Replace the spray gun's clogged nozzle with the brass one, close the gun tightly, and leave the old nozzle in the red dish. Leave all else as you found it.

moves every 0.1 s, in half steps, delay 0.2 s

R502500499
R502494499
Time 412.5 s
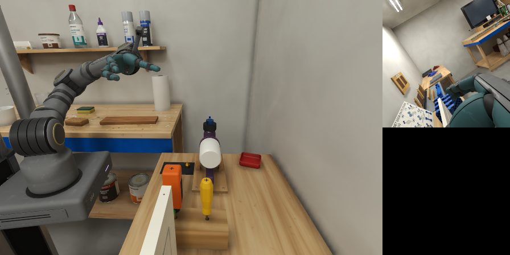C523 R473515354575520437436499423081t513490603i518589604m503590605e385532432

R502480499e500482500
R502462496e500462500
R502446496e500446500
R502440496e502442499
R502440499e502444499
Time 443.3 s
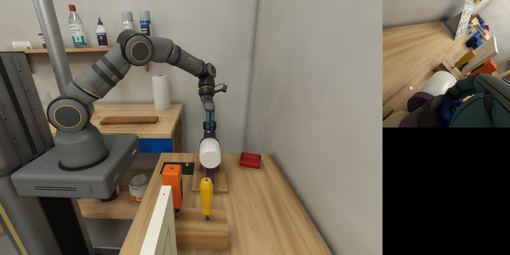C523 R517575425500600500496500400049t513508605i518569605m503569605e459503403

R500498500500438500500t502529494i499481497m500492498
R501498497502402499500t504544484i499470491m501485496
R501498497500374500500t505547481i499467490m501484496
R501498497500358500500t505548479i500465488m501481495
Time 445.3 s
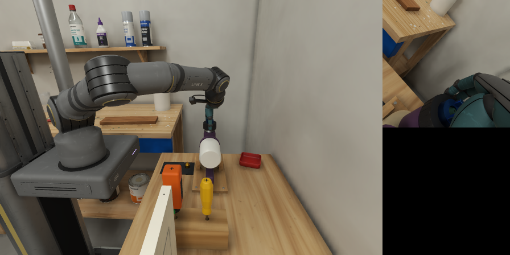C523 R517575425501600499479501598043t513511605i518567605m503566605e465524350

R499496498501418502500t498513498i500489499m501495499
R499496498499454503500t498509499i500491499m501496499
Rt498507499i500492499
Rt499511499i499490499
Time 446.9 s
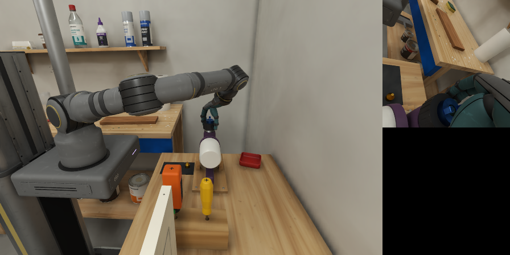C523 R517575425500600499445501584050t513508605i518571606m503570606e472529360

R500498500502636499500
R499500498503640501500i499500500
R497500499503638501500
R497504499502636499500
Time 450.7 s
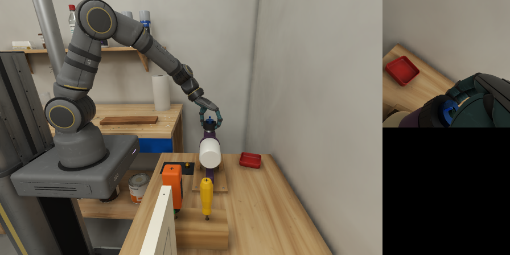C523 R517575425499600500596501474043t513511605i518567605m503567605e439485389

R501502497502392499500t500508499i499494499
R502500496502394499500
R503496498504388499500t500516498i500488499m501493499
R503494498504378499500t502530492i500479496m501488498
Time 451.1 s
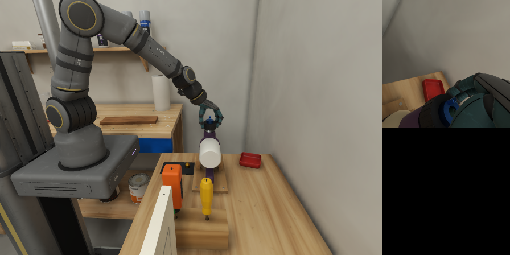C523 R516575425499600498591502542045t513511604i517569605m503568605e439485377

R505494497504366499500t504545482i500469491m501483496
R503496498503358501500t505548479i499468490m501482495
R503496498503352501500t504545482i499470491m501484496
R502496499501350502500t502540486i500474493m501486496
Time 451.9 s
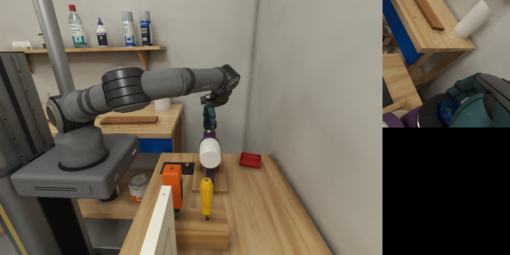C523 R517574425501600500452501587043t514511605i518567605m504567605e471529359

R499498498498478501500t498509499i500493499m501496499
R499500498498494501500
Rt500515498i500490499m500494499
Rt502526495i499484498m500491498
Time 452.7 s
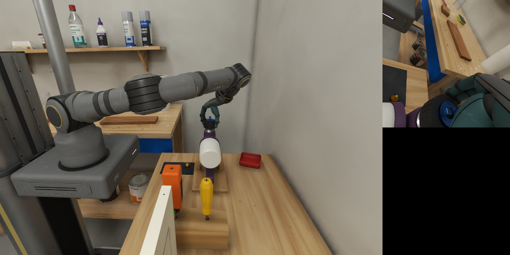C523 R517573425500600500429500570043t512511604i518567605m503567605e473530365

R499466498t501514498i499491499m501495499
R499448498t501510499i499493499m501496499
R497432499t501508499i500495499
R492426496t501507500i499496500m500497500
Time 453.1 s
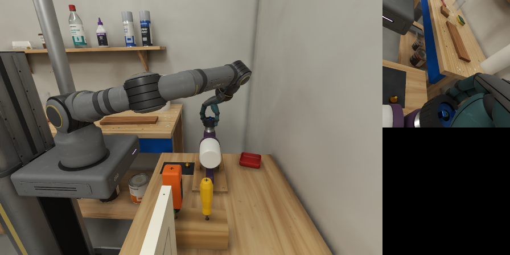C523 R517570425500600500429500571044t512511605i518568605m503567606e473529365

R483428492
R462446480500512500500t501513498i499493499m500496499e472472451
R434468467500528500500t501518497i500489498m500494498e449472406
R412498455500540500500t501519497i500488498m500493498e425476374
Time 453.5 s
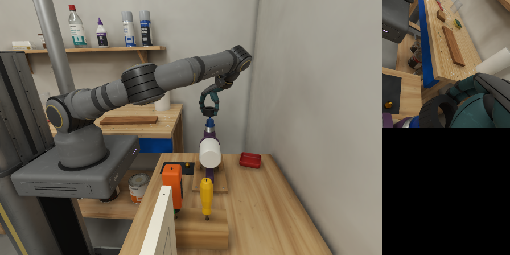C523 R515558424500600500429500571045t513510605i517568606m503567606e471522364

R402526451501546502500
R407560454501542502500t501517498
R418588461501536502500i499489499m501494499
R433610468501526502500t501516498i499490499
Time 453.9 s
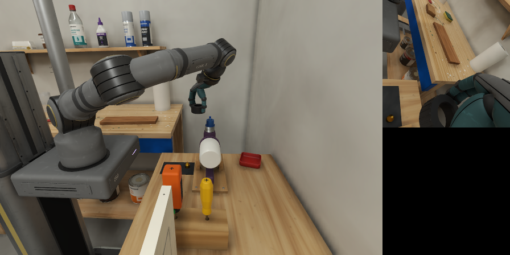C523 R501558417501600500447501585044t513510604i518568605m503567605e457519343

R445622472501520502500t501515498m501495499
R453626476501516502500t501514498i500491499
R454628478500514500500e471536464
R455628480500514500500
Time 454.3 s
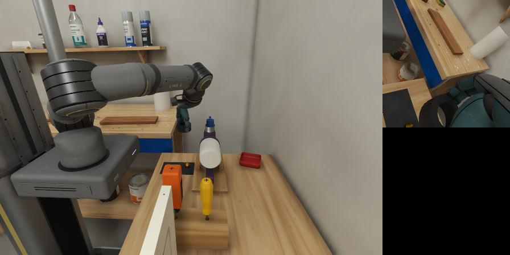C523 R491574412500600500460500592044t513510605i517568605m504567605e449521335

R457628479500512500500i499491499
R457628479500512500500
R457626479500512500500
R461612481500512500500t501516498i499490499
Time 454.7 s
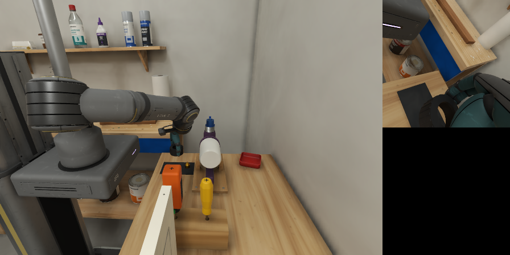C523 R483596409500600500468500595044t513510604i518568605m504567605e445527329

R470594484500510500500
R481572489
R491556494e510526501
R498534497e507520500
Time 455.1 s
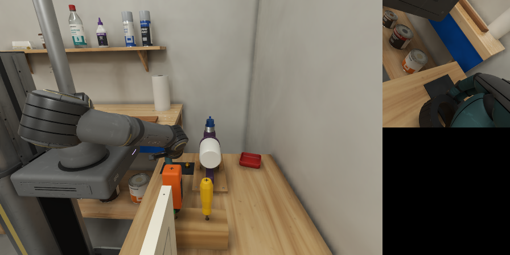C523 R476616406500600500474500597044t513510604i517568605m504567605e443532327

R500516500e506512501
Re499506498
hold
hold
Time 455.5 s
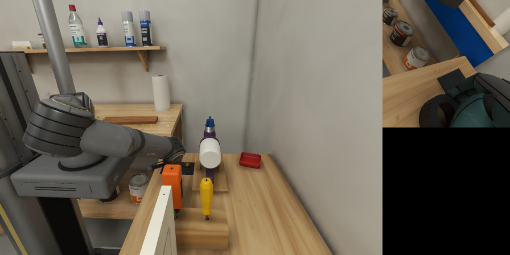C523 R475623405500600500475500597044t513510604i517568605m504567605e445536327

hold
Rt501509499i500494499m500497499
Rt500502500i500499500m500499500
Rt500499500i500501500m500501500
Rt500499500i500502500m500502500
Rt500498500i500502500m500502500
R500494500t500498500i500503500m500503500
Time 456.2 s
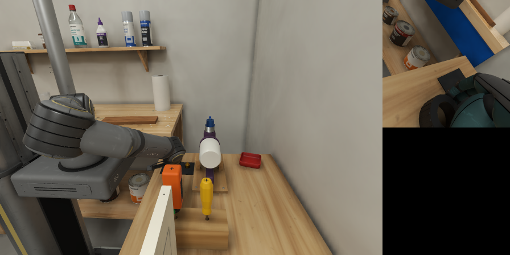C523 R475623405500600500475500597047t513508604i518569605m504568605e444536327

R500468500t500493500i500507500m500507500
R504438502499502498500t500493500i500507500m500508500
R513406505501502494500t500495500
R525386512502504492500
R531376518504504488500
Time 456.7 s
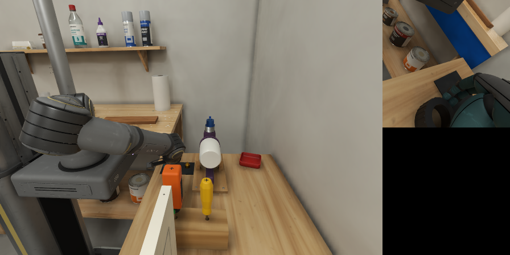C523 R476617405501600500476500597061t513502605i518576605m503576605e442531327

R535374520503504486500
R538372520503504483500e478462503
R539372522503504483500
R541372521504506485500
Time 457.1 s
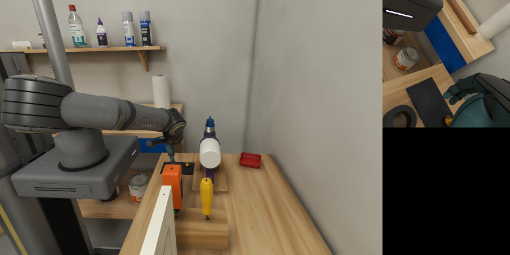C523 R480599408507600501478501598064t513501604i518577605m503578605e438524327

R544374523504506485500
R553382529505506482500
R565394536504506478500
R583418545507508474500
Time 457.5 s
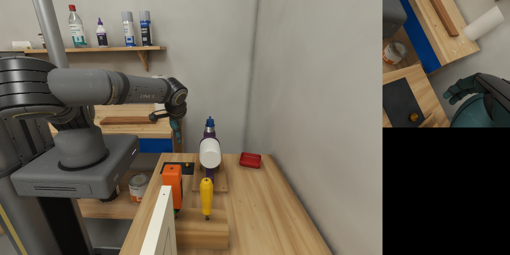C523 R488575412517598502481501598064t513501604i518577605m503578605e436517329

R597446551507508471500
R597476551507508471500
R585496544505508475500
R556504530
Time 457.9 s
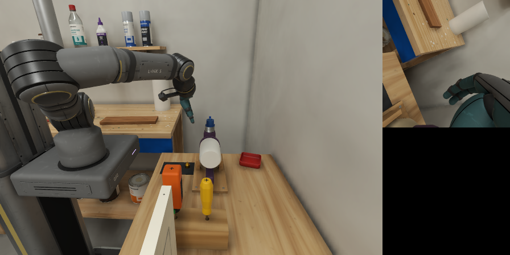C523 R500562418530595504485501599064t513501604i518577605m503578605e441513334

R529504514502502492500
hold
R504500499501500497500
R502500499
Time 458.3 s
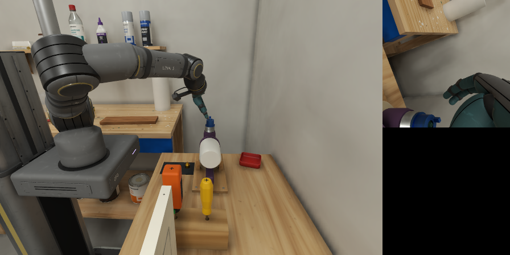C523 R512562424539592504488500599064t513501604i518577605m503578605e447511339

hold
R504508499t500506500i500494500m500494500
R514526500t500511500i500489500m500489500
R523540502t500512500i500488500m500488500
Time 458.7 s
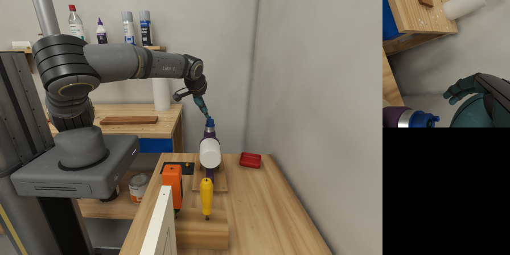C523 R512562424541591505488500599064t513501605i518577605m503577605e447511339

R524544503t500511500i500488500m500488500
R518538502t500511500i500488500m500488500
R513526501t500510500i500495500m500495500
R507514500t500503500i500495500m500495500
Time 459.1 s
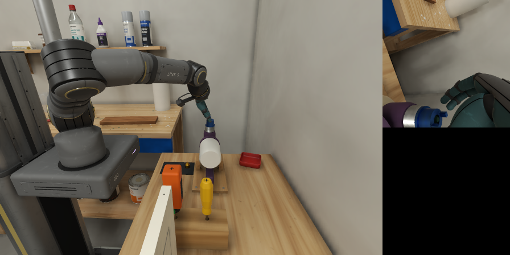C523 R515567425540591505488500599039t513513605i518565605m504565605e450513340

Rt500499500i500499500m500499500
Rt500502499i500495499m500498499
Rt501508498i500494498m500498499
Rt501509498i500493498m500497499
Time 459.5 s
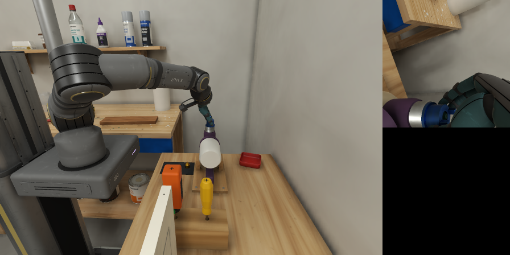C523 R517571425541591505488500599027t513519605i518559606m504558605e451515340

Rt501509498i500492498m500497499
Rt500509498
hold
hold
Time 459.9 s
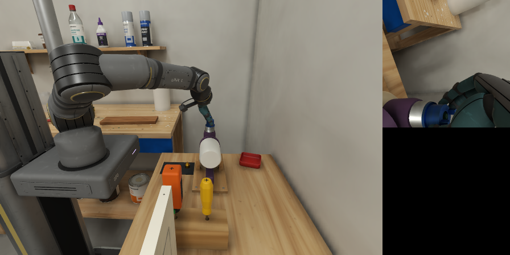C523 R517571425541591505488500599024t513520604i518557605m503556605e451515340

Rt501510498
hold
hold
R500492500
R500482500
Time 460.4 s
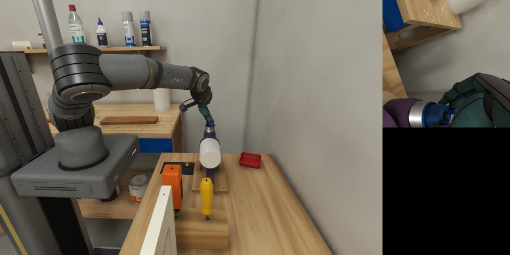C523 R517571425541591505488500599024t513520604i518557605m503556605e451515340

R500466500
R500452500
R493446500
R479446502500498500500e484490494
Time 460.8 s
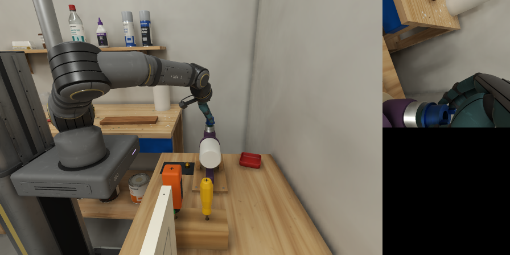C523 R517566425541591505488500599024t513520604i518557605m503556605e451513340

R453462505500486500500
R426480509500472500500
R407506509500460500500
R401528511500456500500
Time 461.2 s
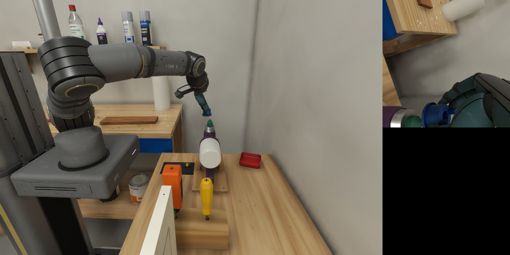C523 R512559426540591506484500599024t513520604i518557605m503556605e448512340

R409556511501460502500
R420582510501466502500
R435602507501474502500
R447614507500480500500
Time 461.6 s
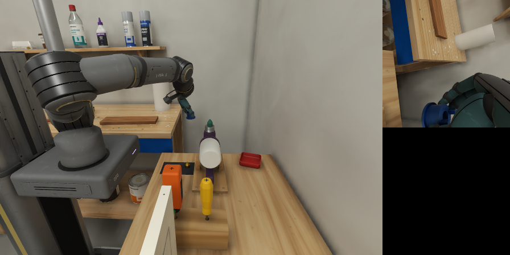C523 R496565428538591516461500592024t513520604i518557605m503556605e446517334

R455618504500484500500
R457620505498486501500
R459620504498486501500
R457620505500486500500e527544504
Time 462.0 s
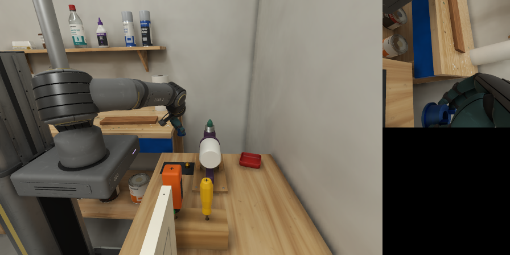C523 R486587430536591521450500586024t513520604i518557605m503556605e448525332

R459620504500486500500
R459616504500488500500
R466600503500490500500
R475580502500492500500
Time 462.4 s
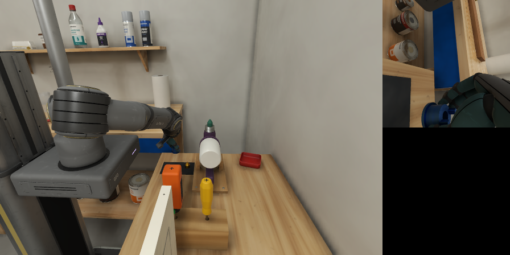C523 R480605431534591523444500583024t513520604i518557605m503556605e452531333

R487560502
R494546499
R499528498
hold
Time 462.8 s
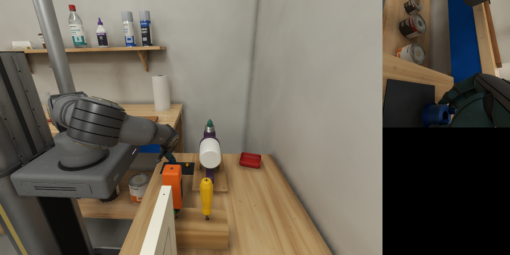C523 R476619431533591525440500580024t513520604i518557605m503556605e456536335

hold
hold
R502500499498498501500t501505499i499496499
Rt501500500i500500501m500499500
Rt500499500i500501500m500501500
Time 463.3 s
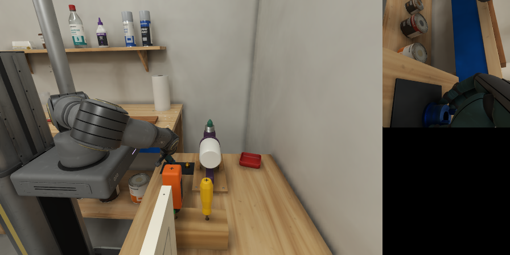C523 R475621431533591525440500580024t512520604i518557605m503556604e457538336

Rt500499500i500502500m500502500
Rt500498500i500502499m500503500
R499494498t500497500i500503500m500503500
R493472493t500492500i500508500m500510500
R489446488500504500500t500490500i500511500m500512500
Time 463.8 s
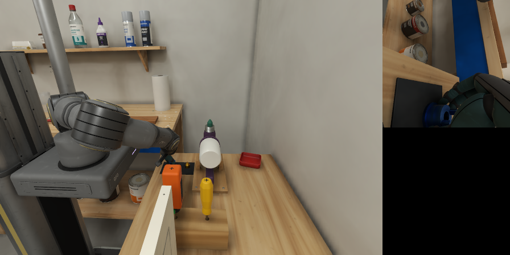C523 R475622431532591524439500579028t513518604i518559605m503558605e457538336

R498416487500508500500
R515398490501512502500t500496500
R533388492499516503500
R544384494499518503500e466462489
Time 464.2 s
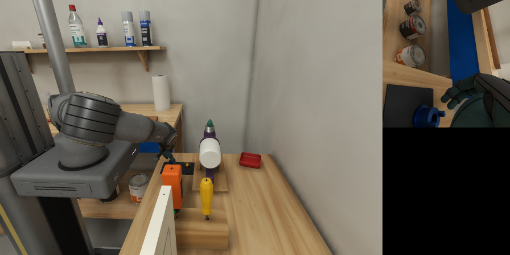C523 R475612429533591523442501581049t512508604i518570605m503570605e452531333

R549384498499520503500e473468492
R552382499499520503500e479470497
R552382499499520503500e482464502
R554384498499522503500
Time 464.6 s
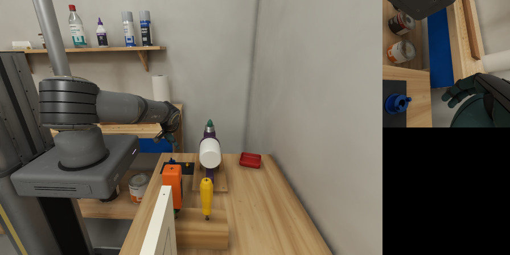C523 R481595428534592520449500586051t512508604i518571605m503571605e448526332

R563390496499524503500
R573398494499528503500
R588416491501532504500
R600434488501536504500
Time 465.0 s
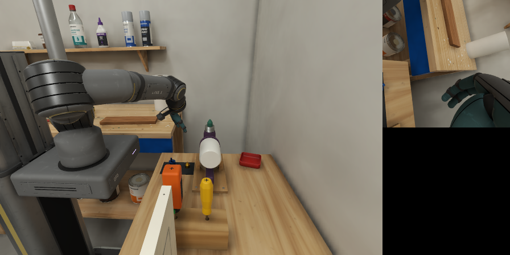C523 R490576428535593514461500592051t512508604i518571605m503571605e445519333

R599460486499536503500
R589480489499532503500
R558492493498522501500
hold
